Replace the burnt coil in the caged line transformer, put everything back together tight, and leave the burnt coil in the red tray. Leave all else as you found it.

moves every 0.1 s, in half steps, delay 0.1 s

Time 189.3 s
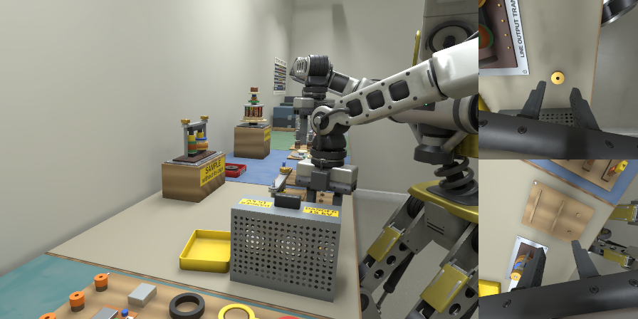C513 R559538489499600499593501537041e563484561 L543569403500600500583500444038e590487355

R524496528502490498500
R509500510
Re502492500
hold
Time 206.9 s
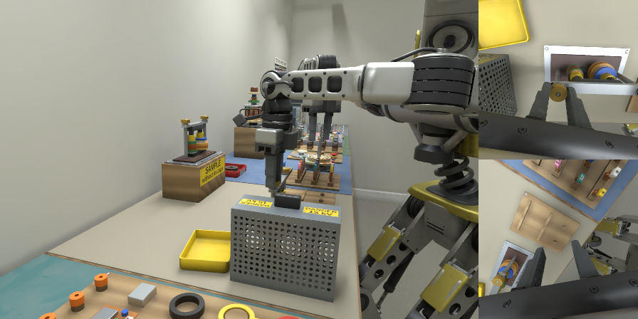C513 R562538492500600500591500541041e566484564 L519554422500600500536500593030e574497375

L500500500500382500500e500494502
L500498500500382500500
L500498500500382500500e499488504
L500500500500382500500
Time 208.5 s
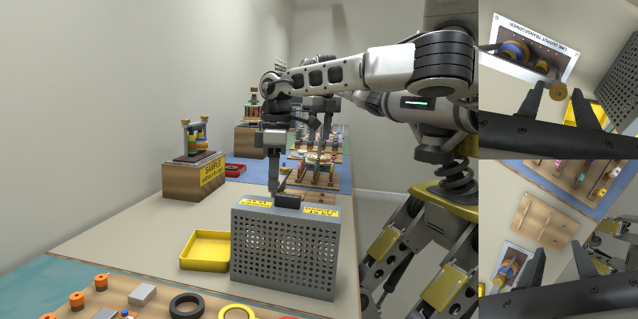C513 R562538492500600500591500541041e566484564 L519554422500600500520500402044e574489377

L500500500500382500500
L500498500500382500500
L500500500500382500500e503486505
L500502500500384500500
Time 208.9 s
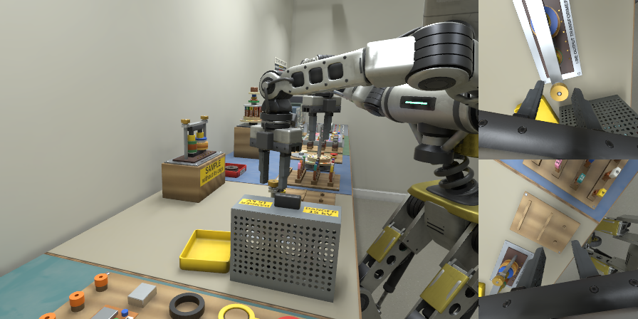C513 R562538492500600500591500541041e566484564 L519554422500600500589500455044e575486378

L500500500500384500500e503482507
L500500500500398500460
L500500500500482502460
L500500500500572500462
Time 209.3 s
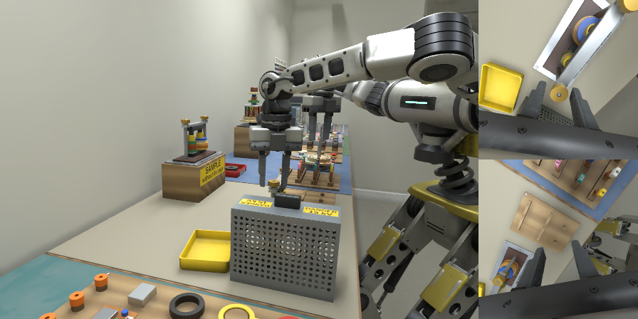C513 R562538492500600500591500541041e566484564 L520554423500600500600500499024e575484379

L498500500500610500500e499514494
L498500500502618500500
L496500499500620500500e499512496
L496500499500620500500
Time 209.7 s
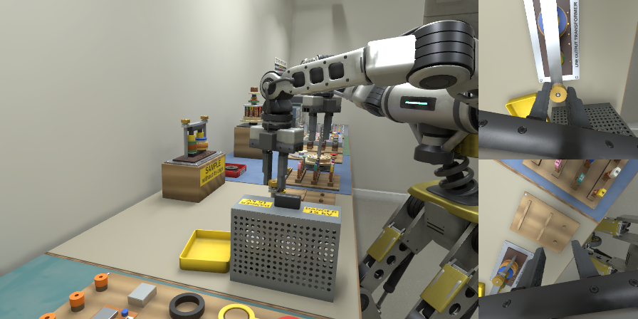C513 R562538492500600500591500541041e566484564 L520554422501600500564500423024e575487377

L496500501500620500500
L498500502502618500500e499512496
L496500501502618500500
L496500501502620500500
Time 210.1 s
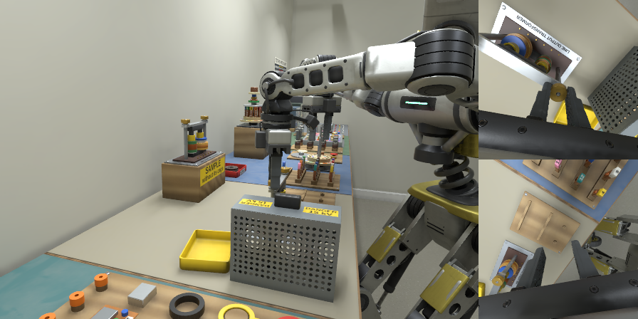C513 R562538492500600500591500541041e566484564 L520554422501600500469500405023e574490376

L496500501502620502500e499510496
L498500502502620502500
L498500502502620500500
L498500502502618500500e498508500
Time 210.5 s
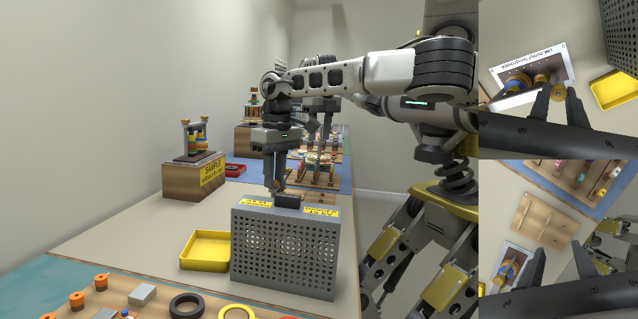C513 R562538492500600500591500541041e566484564 L520554422500600499411500455023e574493376

L498500502502618500500
L498500502502620500500
L498500502502620500500e498510498
L498500502500620500500
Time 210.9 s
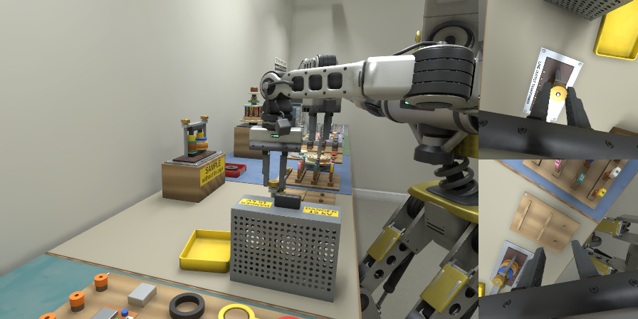C513 R562537492500600500591500541041e566484564 L520554422500600500409500541023e574495375

L498500502500620500500e498506502
L498500502500618500500
L498500502500618500500
L498500502500620500500e498506502
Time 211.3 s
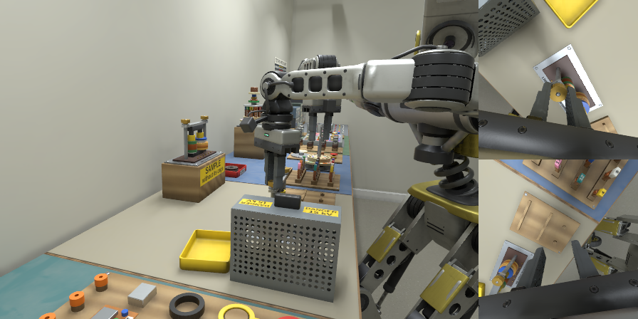C513 R562538492500600500591500541041e566484564 L520554422500600500487500599023e574497375

L498500502500620500500
L498500502500610500500
L498500502500568500500
L498500502500526500500
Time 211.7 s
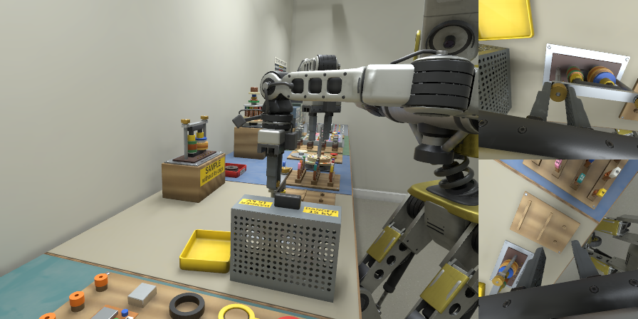C513 R562538492500600500591500541041e566484564 L520554422500600500547500588023e574498374

Le500496502
hold
hold
L498500502500450500521
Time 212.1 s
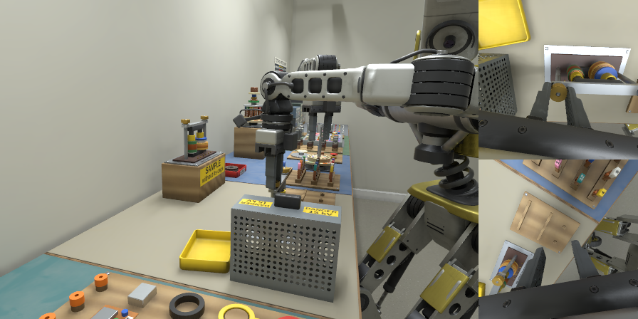C513 R562538492500600500591500541041e566484564 L520554422500600500549500587023e574498375

L498500502500400500500e499492504
L500500500500384500500
L500498500500382500500
L500498500500382500500e499488504
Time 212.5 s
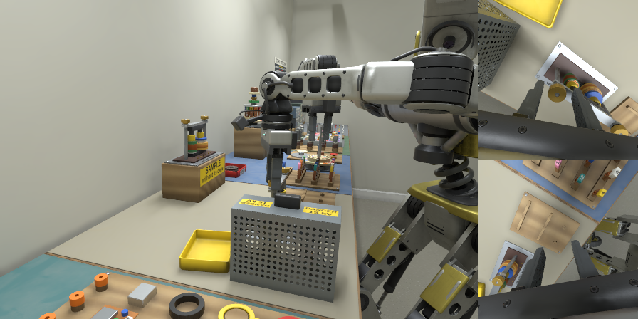C513 R562538492500600500591500541041e566484564 L519554422500600500470500595044e574497375

L500500500500382500500
L500500500500382500500
L500502500500384500500e502494500
L500500500500384500500
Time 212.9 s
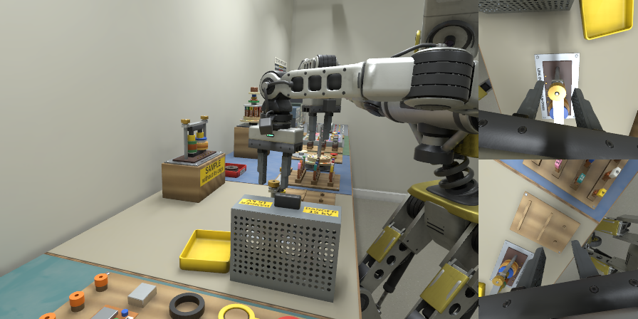C513 R562538492500600500591500541041e566484564 L519554422500600500403500525044e574495375

L502498500500382500500e502486502
L500500500500382500500
L500500500500382500500
L500500500502382500500e502486502
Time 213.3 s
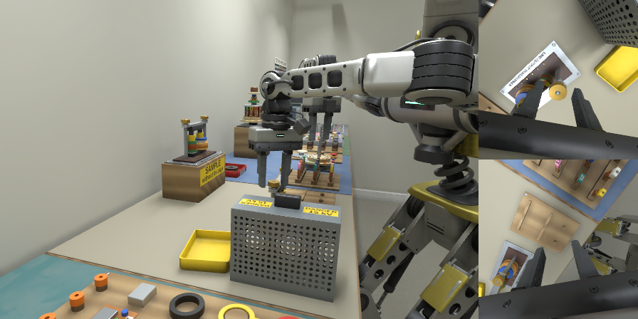C513 R562538492500600500591500541041e566484564 L519554423500600500420500440044e574493376

L500500500500382500500
L500500500500384500500
L500500500500384500500e502490502
L500500498500382500500
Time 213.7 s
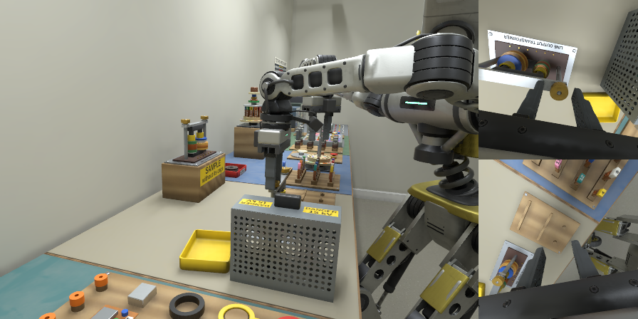C513 R562538492500600500591500541041e566484564 L519554422500600500497500400044e574490377

L500500500500382500500e501488504
L500500500500382500500
L500500500500382500500e503484505
L500500500500382500500
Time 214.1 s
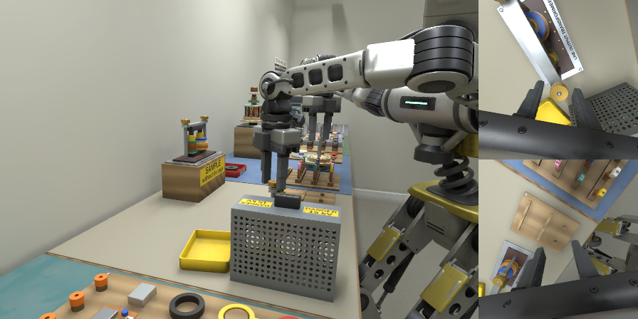C513 R562538492500600500591500541041e566484564 L519554422500600500569500428044e574487378

L500500500500384500500e503484507
L500500500500384502500
L500498500500398500460
L500500500502480500460e500496500
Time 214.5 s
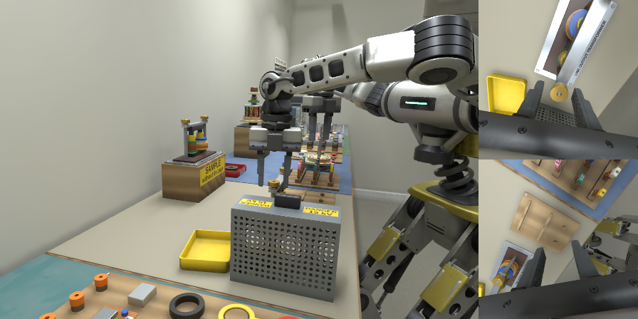C513 R562538492500600500591500541041e566484564 L519554422500600500600500504042e575484379

L500500500500570500460
L498500500500610500490
L498500500500616500490e499514494
L498500500500616500490
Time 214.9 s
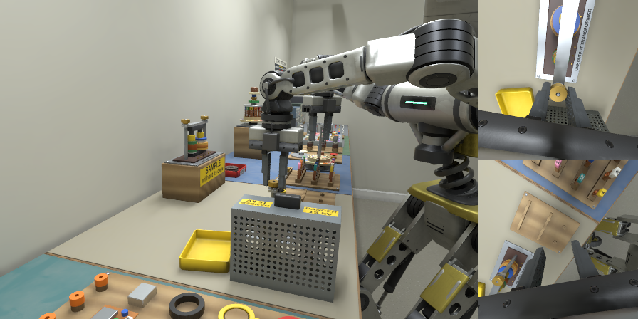C513 R562538492500600500591500541041e566484564 L520554422500600500581500441025e575487378

L496500499500618500500e499512496
L496500501500618500500
L496500501502616500500
L496500501502616500500e498510498
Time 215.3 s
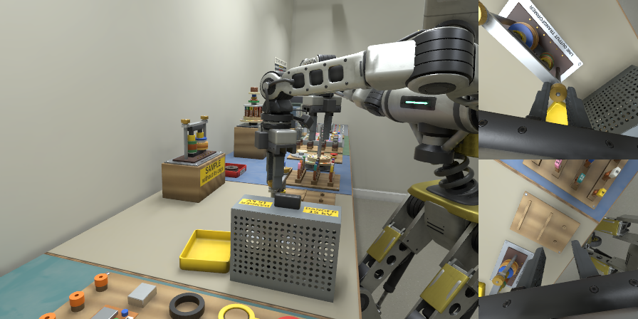C513 R562538492500600500591500541041e566484564 L520554422501600500494500400025e574490376

L496500501502618500500
L496500501502618500500
L496500501502616500500e498510498
L495500503502616500500
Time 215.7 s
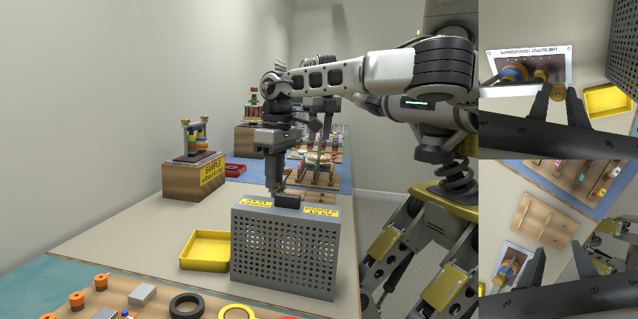C513 R562537492500600500591500541041e566484564 L520554422500600499419500441025e574492376

L497500504502618500500
L497500504502618500500e501510496
L497500504502618500500
L497500504502618500500e498508500
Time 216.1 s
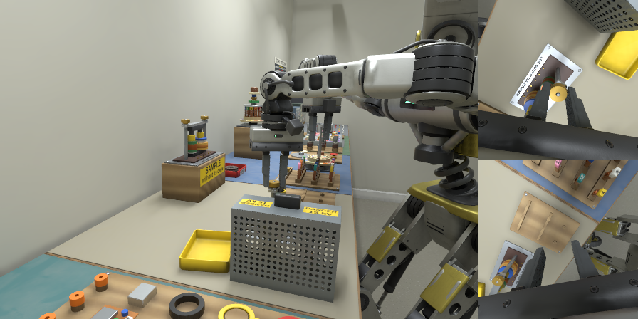C513 R562538492500600500591500541041e566484564 L520554422500600499401500515025e574494375

L497500504502616498500
L497500504500616498500
L497500504500618500500e500506500
L500498502500618500500
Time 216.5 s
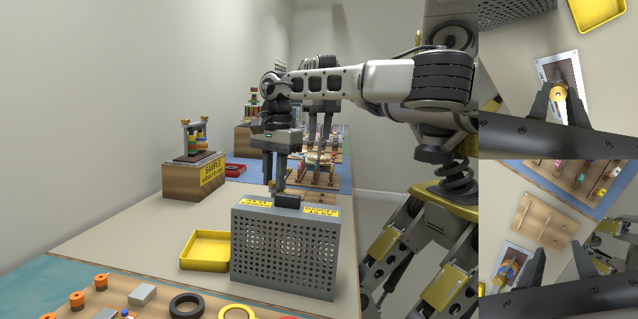C513 R562538492500600500591500541041e566484564 L519554422500600500448500585025e574496375

L500498502500618500500
L500500502500620500500e500504500
L500500502502612500500
L500500502500568500490
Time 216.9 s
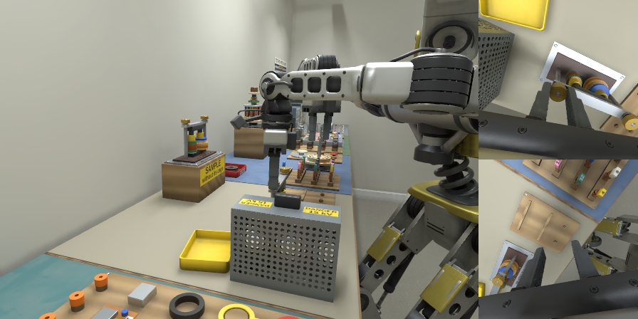C513 R562538492500600500591500541041e566484564 L519554422500600500536500593024e573497375

L500500502500526500490
L500500500500508500490
hold
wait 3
L500500500500512500500
